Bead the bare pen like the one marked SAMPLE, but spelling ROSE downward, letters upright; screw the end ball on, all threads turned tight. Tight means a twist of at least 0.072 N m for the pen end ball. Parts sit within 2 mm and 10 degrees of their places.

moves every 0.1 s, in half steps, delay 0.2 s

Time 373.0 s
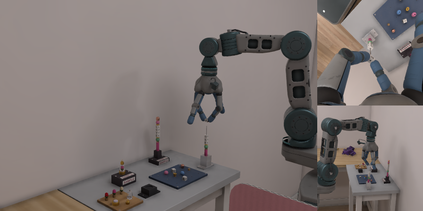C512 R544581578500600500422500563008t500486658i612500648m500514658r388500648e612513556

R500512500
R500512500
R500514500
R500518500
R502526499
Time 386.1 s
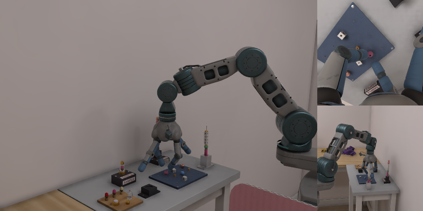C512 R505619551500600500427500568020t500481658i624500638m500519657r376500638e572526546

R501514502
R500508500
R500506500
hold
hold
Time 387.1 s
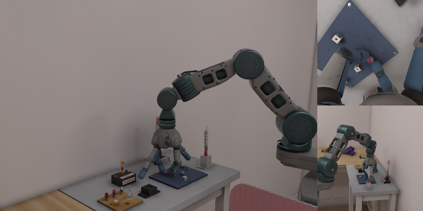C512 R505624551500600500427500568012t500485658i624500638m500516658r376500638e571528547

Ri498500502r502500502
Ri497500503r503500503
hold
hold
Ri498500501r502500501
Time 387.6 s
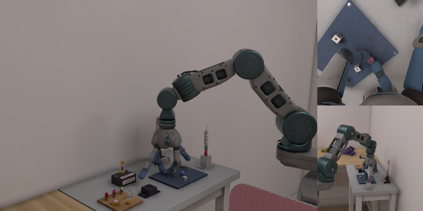C512 R505624551500600500427500568010t500486657i622500640m500515657r378500640e571528547

hold
Ri498500502r502500502
Ri496500503r504500503
R500494500
R500480500e509498505
R503460501
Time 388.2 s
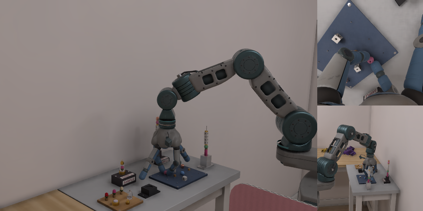C512 R505624551500600500427500568010t500486657i618500643m500515657r382500643e570528547

R509438505500498500500
R517422511
R530412521500496500500
R542410531
R555416536499496498500
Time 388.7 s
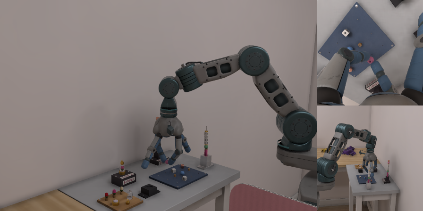C512 R507612552500600500426500567010t500486657i615500645m500515657r385500645e576524547

R564426542
R569434546499496498500
R573440549
R575448550501496497500
R575456550501496497500
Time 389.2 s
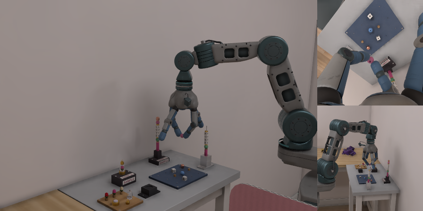C512 R522591563499600500424500565010t500486657i615500645m500515657r384500645e593516551

R572462547500496500500
R562470542
R547480533499498498500
R527490520
R511496506
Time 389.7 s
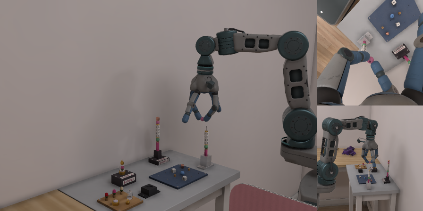C512 R541579575499600500422499562010t500486657i615500645m500515657r384500645e610512555

hold
R500500500
hold
R498508501
R496522500
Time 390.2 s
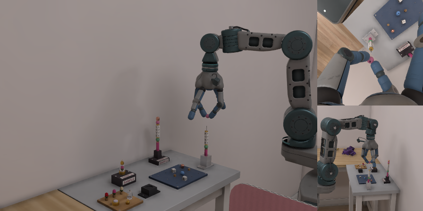C512 R544578578500600500421500562010t500486657i615500645m500515657r384500645e613512555

R496530500
R497528499
R500520500
R500514500
R500512500
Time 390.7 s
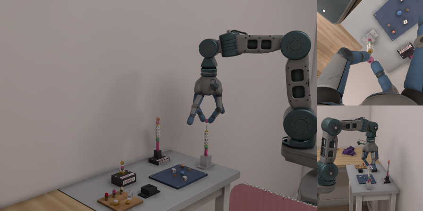C512 R543583578500600500421500562010t500486657i615500645m500515657r384500645e612512556

R500512500
R500514500
R500516500
R500518500
R500516500
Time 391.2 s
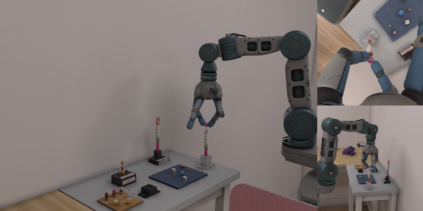C512 R543587578500600500421500562010t500486657i615500645m500515657r384500645e612512556

R500512500m500499500
Rt500501500m500501500
Rt500498500m500502500
R500500500t500496500m500503500
hold
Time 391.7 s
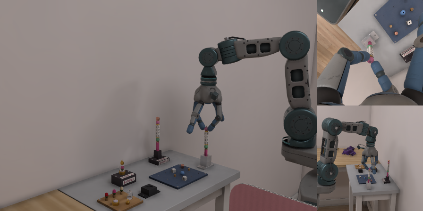C512 R544590578500600500421500562011t500486657i615500645m500516657r384500645e611513556

Rt500497500i502500498r498500498
Ri505500496r495500496
Ri506500495r494500495
hold
Ri504500497r496500497
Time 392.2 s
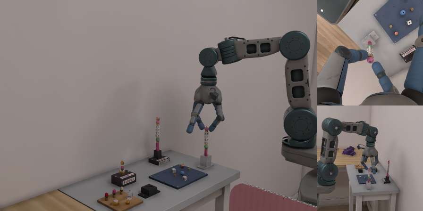C512 R544590578500600500421500562018t500481657i616500644m500519657r384500644e611513556

hold
hold
R500478500500496500500i501500499r499500499
R497458499500492500500
R484444493500484500500
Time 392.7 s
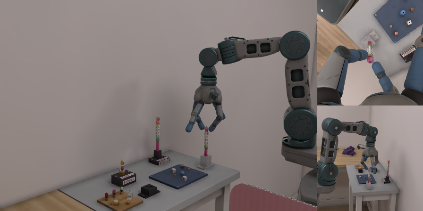C512 R544590578500600500421500562019t500481657i623500639m500519657r376500639e611513556

R466444485500474500500
R443460475500466500500
R427484468502464499500
R423520468502462499500
R430550469500462500500
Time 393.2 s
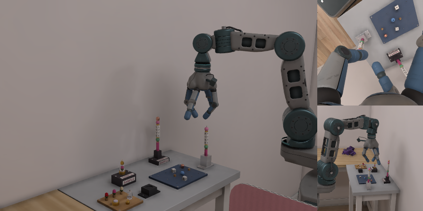C512 R535577574500600500410500543019t500481657i624500638m500519657r376500638e607513555

R451572480500462500500
R470584488500462500500
R484592493501462502500
R495594498499462503500
R502588499498464501500
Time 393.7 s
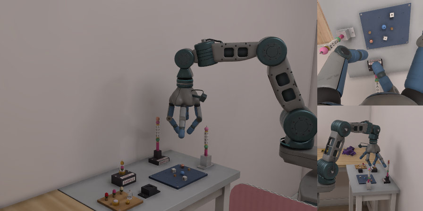C512 R521593568501600500400501510019t500481657i624500638m500519657r376500638e591518555

R503580501500468500500
R501564502501476502500
R500546500501484502500e494512511
R500524500500492500500
hold
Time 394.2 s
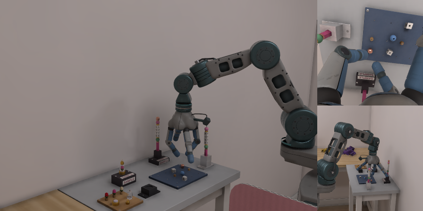C512 R521613568500600500401500483019t500481657i624500638m500519657r376500638e587521557

hold
hold
R503512501
R502526499
R502532499
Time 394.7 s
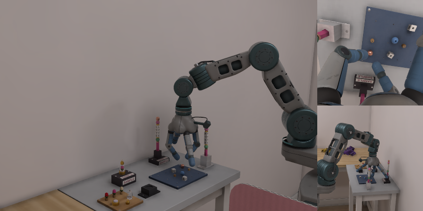C512 R521616568500600500402500479019t500481657i624500638m500519657r376500638e586522558

R502528499
R502522499
R500514500
R500508500
R500506500
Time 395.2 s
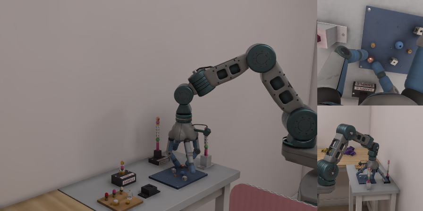C512 R521623568501600500402501479019t500481657i624500638m500519657r376500638e584524558

hold
Rm500501500
Rt500505500m500496500
hold
Rt500505500m500496500
Rt500505500m500495500
